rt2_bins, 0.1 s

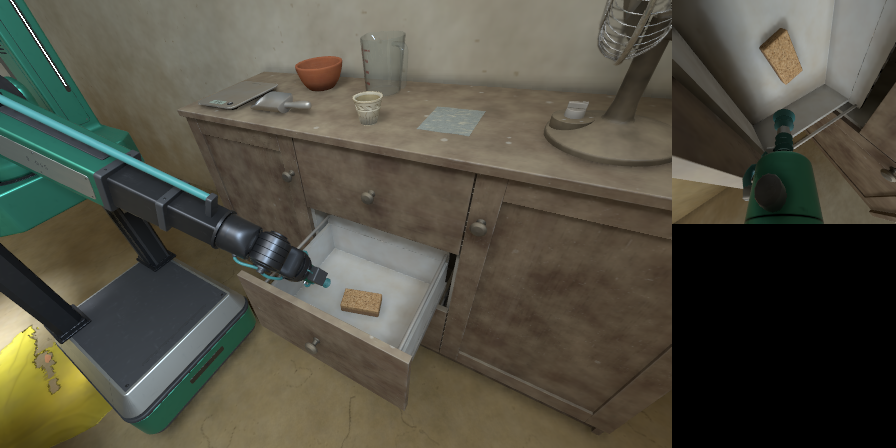R 681 233 185, 25 45 -86, -4 89 46, 40. Camera 1015 -122 773, -47 60 -64, 84 54 -11

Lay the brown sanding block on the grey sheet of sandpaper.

0 127 141 114 116 126 124 0
